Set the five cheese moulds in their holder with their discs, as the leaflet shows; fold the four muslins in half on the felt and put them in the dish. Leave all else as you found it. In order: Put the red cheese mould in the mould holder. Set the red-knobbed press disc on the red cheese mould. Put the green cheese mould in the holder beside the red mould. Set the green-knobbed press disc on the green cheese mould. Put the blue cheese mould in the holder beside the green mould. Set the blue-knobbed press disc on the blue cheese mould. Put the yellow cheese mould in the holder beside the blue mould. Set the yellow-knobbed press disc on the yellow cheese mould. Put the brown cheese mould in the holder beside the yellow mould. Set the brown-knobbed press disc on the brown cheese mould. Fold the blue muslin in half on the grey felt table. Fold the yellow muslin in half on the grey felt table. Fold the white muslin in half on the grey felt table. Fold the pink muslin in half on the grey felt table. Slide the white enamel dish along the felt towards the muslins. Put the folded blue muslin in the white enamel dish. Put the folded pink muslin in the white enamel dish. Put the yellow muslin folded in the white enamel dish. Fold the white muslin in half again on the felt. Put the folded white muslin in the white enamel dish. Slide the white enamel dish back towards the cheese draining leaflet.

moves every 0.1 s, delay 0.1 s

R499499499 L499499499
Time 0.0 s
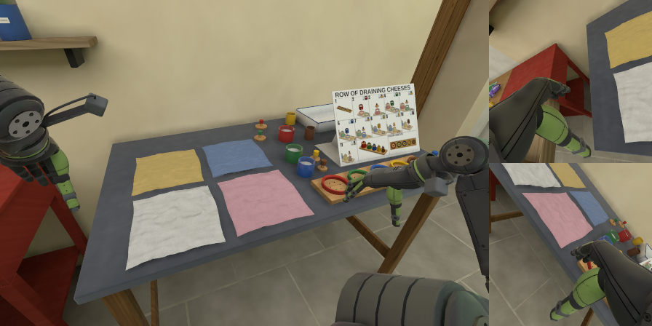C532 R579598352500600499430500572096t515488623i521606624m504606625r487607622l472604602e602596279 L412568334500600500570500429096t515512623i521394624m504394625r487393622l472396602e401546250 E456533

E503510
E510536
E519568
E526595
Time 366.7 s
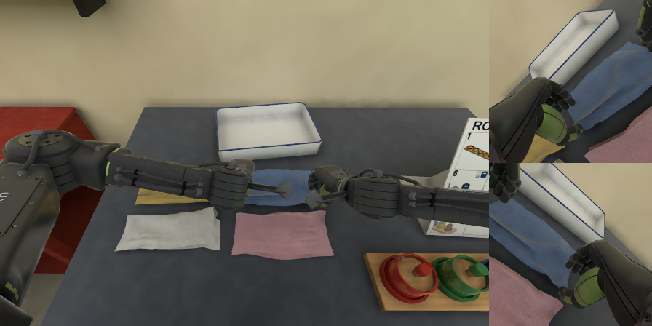C549 R550629334499600509487491599035t515522624i521573625m504572625r487572621l473575609e622561277 L500627336501600509489510401036t515479624i521428625m504428625r488427621l473425609e420568310 E500550

hold
L499499499
hold
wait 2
R499498499 L499499499
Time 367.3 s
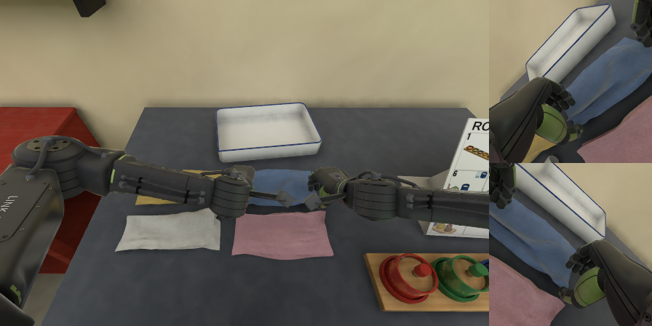C549 R550630334499600509487491599035t515522624i521573625m504572625r487572621l473575609e622561277 L500630335501600509489509401036t515479624i521428625m504428625r488427621l473425609e421570310 E500550

R498498498 L497499498
R498498498
R498498499
hold
hold
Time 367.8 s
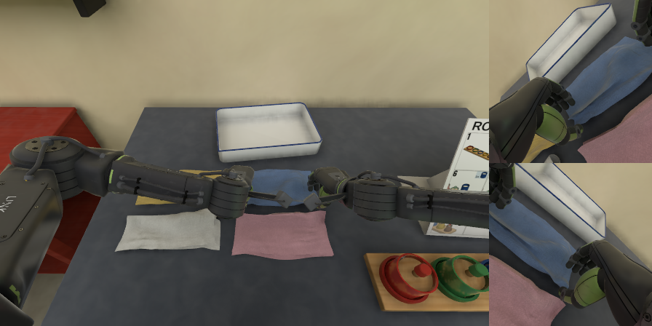C549 R549629334499600509487491599035t515522624i521573625m504572625r487572621l473575609e622561277 L500630335501600509489509401036t515479624i521428625m504428625r488427621l473425609e420570310 E500550

R499501499 L500502499
R499504499 L500504499
R499508500 L499507499
R498510500 L499510499
R498511500 L499511500
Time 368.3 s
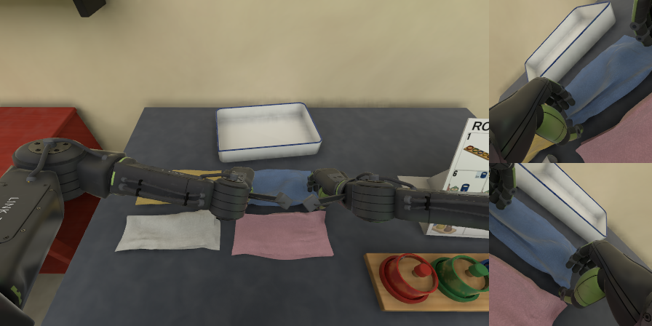C549 R549631334499600509487491599035t515522624i521573625m504572625r487572621l473575609e621562277 L500632335501600509489509401036t515479624i521428625m504428625r488427621l473425609e421572309 E500550

R499510500 L500510500
R499508500 L500508499
R499506500 L500505499
Le503499501
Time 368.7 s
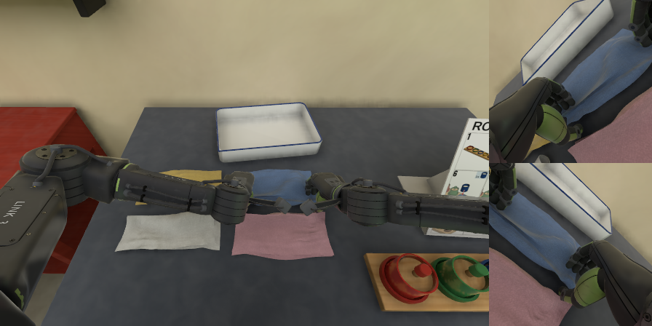C549 R549636334499600509487491599035t515522624i521573625m504572625r487572621l473575609e620565278 L500637335501600509489509401036t515479624i521428625m504428625r488427621l473425609e421574309 E500550

R500501499
Rt500499501
hold
Rt500504500i500495500m500494500r500495500l500495500 Lt501495500i500505500m500506500r500506500l500506500
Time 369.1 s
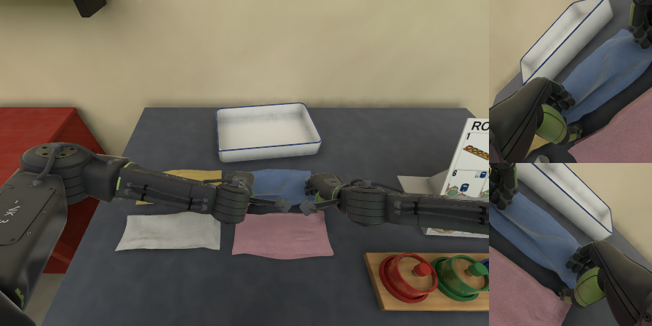C549 R549636335499600509487491599035t515522624i521573625m504572625r487572621l473575609e620565279 L500637335502600509488509401036t514479624i521428625m504428625r488427621l473425609e422573309 E500550

Rt500511500i500489500m500488500r500489500l500489500 Lt501489500i500511500m500512500r500512500l500512500
R500501500t500512500i500489500m500488500r500489500l500488500 L498502500i500511500m500512500r500512500l500512500
Rt500512500i500490500m500495500r500495500l500495500 L498501501501499501500t501488500i500505500m500505500r500505500l500505500
R499500502t500505500i500496500m500496500r500496500l500496500 Lt500496500i500505500m500504500r500504500l500503500
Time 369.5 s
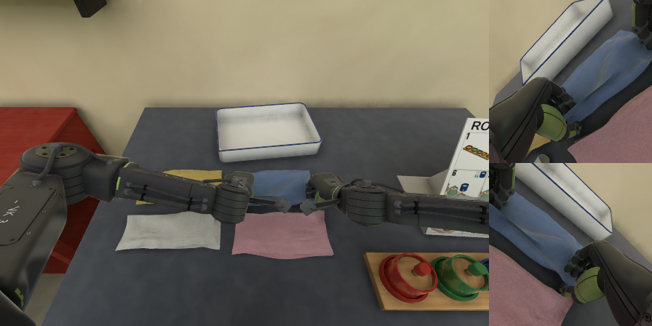C549 R549636335499600509487491599017t515530625i521562625m504561625r487562621l472564609e620565279 L500637335501600509489509401018t515472624i521438625m504439625r488438622l473437609e421573310 E500550

Rt500501499i500501500m500499500r500495500l500495500 L499500501t500497500l500502500
R500500501t500506498i500498499m500497499r500492500l500493500 L499500501t500499500i501500500m500501500r500505500l500504500
R500500501t501511497i500495499m500497499l500494500 L499501501t501494498i500502499m500501499r500506500l500505500
Rt501511497m500497499 L499501501t501488497i500504498m500502499l500505500
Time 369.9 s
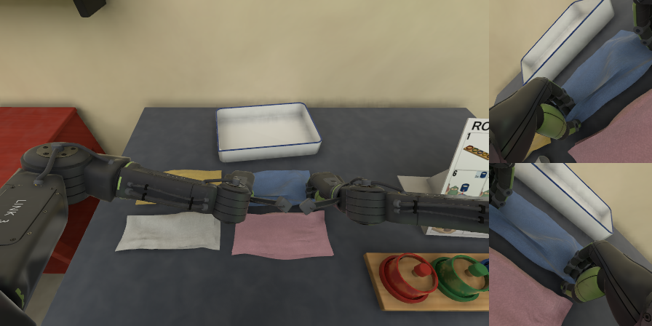C549 R549637335499600509487491599010t515534624i521559625m504558625r487556621l472558610e620565279 L500637336501600509489509401014t515470625i521440625m504441625r487442622l472440609e422573309 E500550

R499499500 L499500501t501488497i500505499m500503499
R499499501i500498499m500498500r500499500 L499499501
Rl500499500 L499499501
R499499500 L499499501i500503499r500501500l500501500
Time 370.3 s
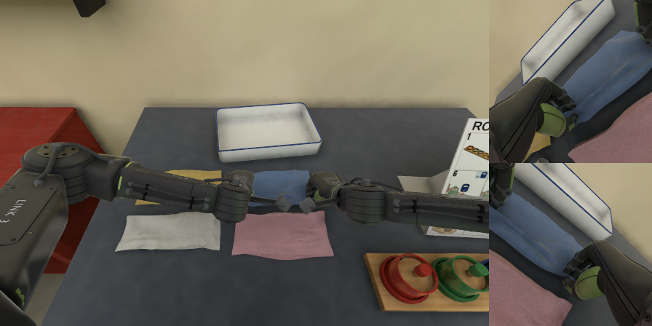C549 R549637336499600509487491599000t516541622i521556624m504556624r487553621l472556610e620565279 L500637336501600510489510401001t516460622i521444625m504443624r487446622l472444609e422573309 E500550

Rt500502500 Lm500501500
Rt500501500i500498500 L499500500
Ri500499500r500499500 Lt500499500i500501500r500501500
Rt500499500l500499500
Rt500498501 Lt499500500l500501500
Rt499497501i500500501 L499498499t499502500i500499500m500498500r500498500l500498501
Rm500501500 L499497499t499510501i500492501m500492501r500491500l499491501
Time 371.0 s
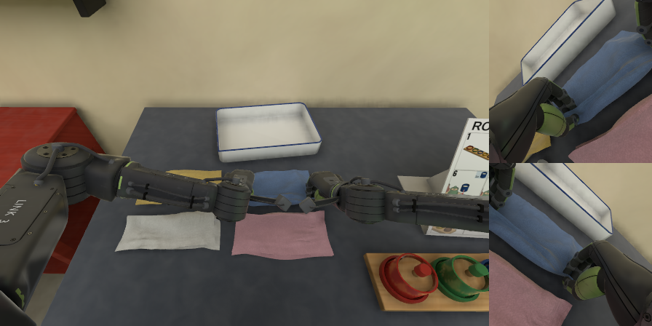C549 R549637336499600509487491599000t516540623i521556624m504555624r487552621l472554610e620565279 L500637337501600510489510401001t516460623i521444625m504444624r487447622l472445609e422573309 E500550

Rt500498501r500499500 L499496499t499517502i500484501m500486501r500481501l500482500
Rm500500501 L500496498t500517502i500484501m500486501r500485500l501486500
Rl501499500 L500496497t500511501m500490500l501490500
Rr500499500 L500497496t500505500r500494499l500494499
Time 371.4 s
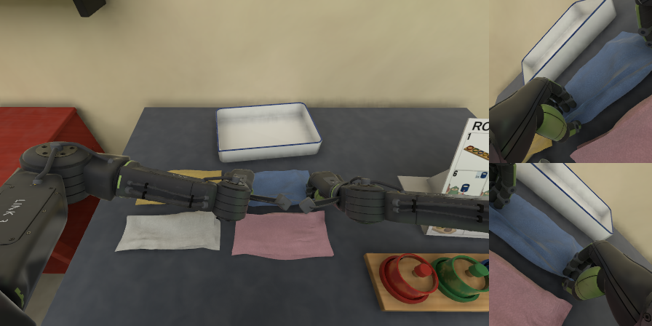C549 R549637336499600509487491599003t515537624i521556625m504556625r487552621l472554609e620565279 L500636336500600510489510401029t515475625i521431626m504431625r487432622l472430610e422573309 E500550

Rm500499500 L500498496
Rr500499500l500499500 L500499495r500497500
L500501496
L499502497
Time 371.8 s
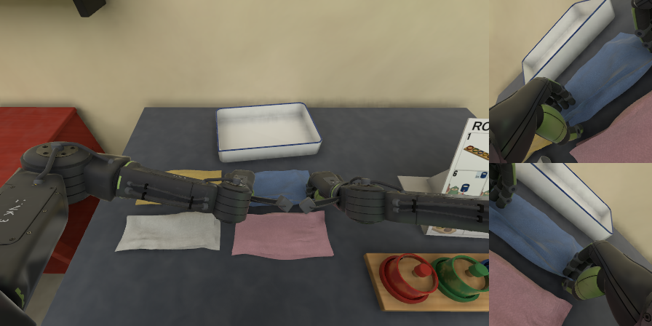C549 R549637336499600509487491599003t515537624i521556625m504555625r487551621l473553610e620565279 L500636335501600510489510401038t515480625i521427626m504427625r487426621l472425609e422573309 E500550

L499502499
L499502499
L499502499
hold
hold
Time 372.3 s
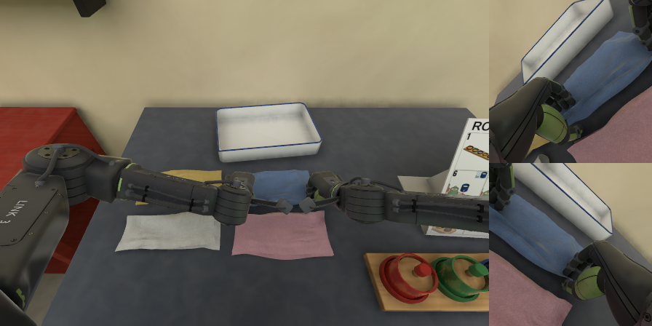C549 R549637336499600509487491599003t515537624i521556625m504555625r487550621l472552610e620565279 L500637335501600510489510401038t515479624i521427626m504427625r487426622l472424609e422574309 E500550

L499502500t501493500i500509499m500507500r500507500l501508500
L499502501t501488500i500512499m500512500r500512500l501512500
Lt501496500i500503500m500502500r500506500l500506500
L498502502t501491498i499502499m500500499r500505500l500504500
L498502502t501484496i499506498m500502499r500504500l500504500
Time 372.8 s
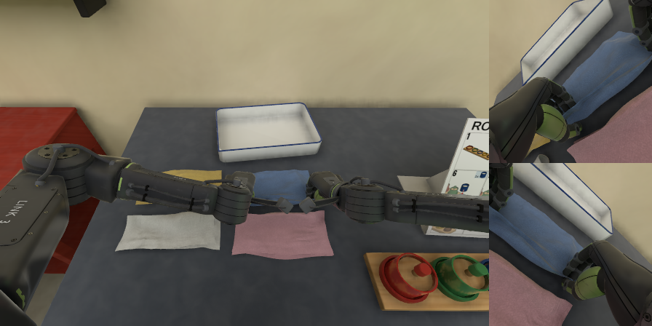C549 R549637336499600509487491599003t515537624i521556625m504555625r487550621l472552610e620565279 L500637335501600509489509401024t515475625i521436625m504435625r487435622l473434609e422574309 E500550

L498502502t502477493i499512497m500506498
L499501501t502482495r500503500
Lm500503499r500502500
L499500500i500504499m500502500l500501500
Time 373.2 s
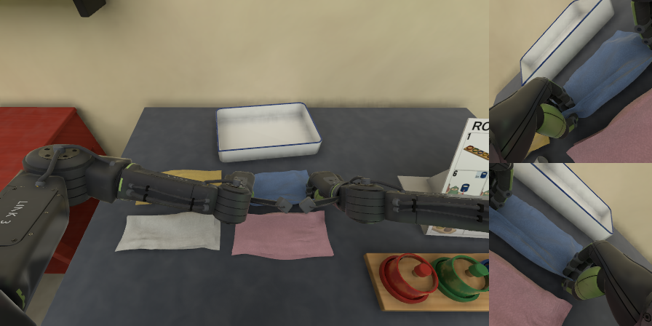C549 R549637336499600509487491599004t515537624i521556625m504554625r487550621l472552610e620565279 L500637336501600509489509401004t516459621i520442623m504438623r487439622l472438609e422574309 E500550

L499500501t501493498i500505499m500503500r500502500l500502500
Lt501492497i500506499r500502500
Lm500503500r500502500l500502500
Lt501493498r500502500l500502500
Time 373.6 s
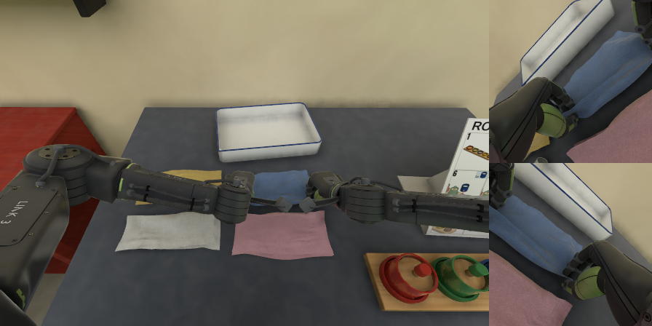C549 R549637336499600509487491599003t516537624i521556625m504554625r487550621l472552610e620565279 L500637336501600510489510401003t516459621i521443624m504440624r487442622l472440609e422574309 E500550

Lt501496499i500503499m500502500r500502500
Rt500502500i500499500m500499500 Lr500502500l500502500
Rt500508498i500496498m500498499 Lt501489496i500506498m500503499
Rt501515495i499492497m500496498r500499500 Lt501489496i500506498
Rt502519493i499490496m501495498l500499500
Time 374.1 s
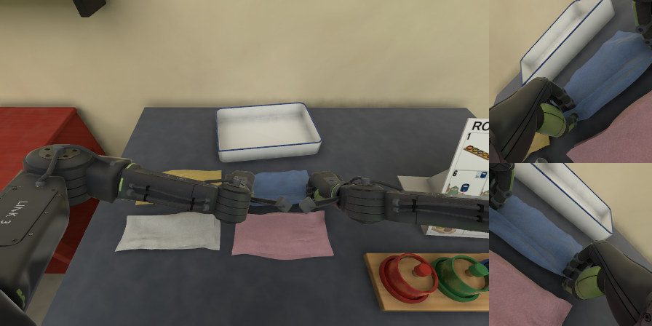C549 R549637336499600509487491599001t516539624i521555625m504554625r487550621l472552610e620565279 L500638336501600510489510401001t516459622i521444624m504441624r487444622l472442609e422574309 E500550

Lt501489496i500507498m500503499r500501500
Ll500501500
Rm500495498r500499500 Lt501489496i499508498
Rl500499500 Lt501488495m501503499r500501500
Ri499489496 Lm501504499l500501500
Li500508497r500501500
Lt501487495
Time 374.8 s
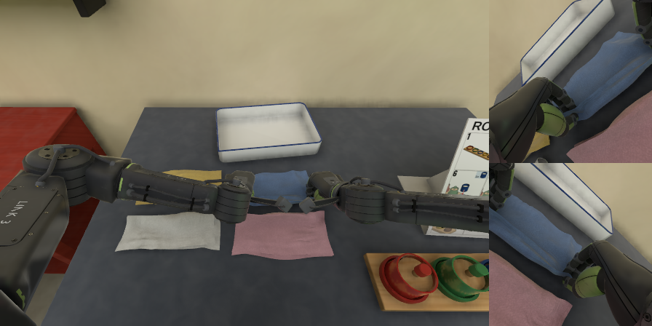C549 R549637336499600509487491599000t515541623i520555625m504552625r487548621l472550610e620565279 L500637336501600510489510401000t516458622i521444624m504442624r487446622l472444609e422574309 E500550

Rt502517493i500489496 Li500509497r500501500l500501500
hold
Li499509497m500504499
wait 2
R499496499 L499497499t501486495r500501500
R499492499 L499493500l500501500
R499488499 L499488501i499510497e499491503
R499485499 L499485501t501486494i499511496m500504498r500501500
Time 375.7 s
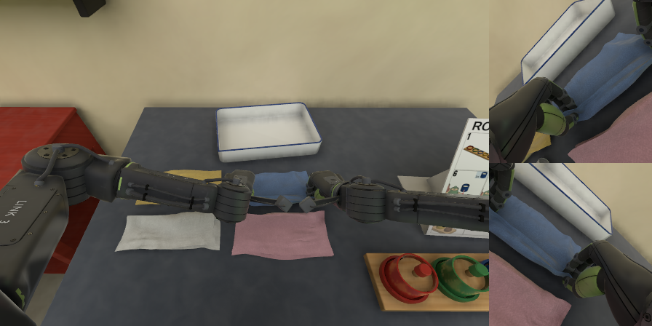C549 R549635336499600509487491599000t516542623i521555625m504552625r487548621l472550610e620564279 L500636336501600510489510401000t516458623i521444625m504443624r487448622l472445609e422574309 E500550

R499484500e503490500 L500484501l501501500
R500483501e502490500 L500484502m500504499
R499484502e502492500 L499484502
R499485502e501494500 L499484502
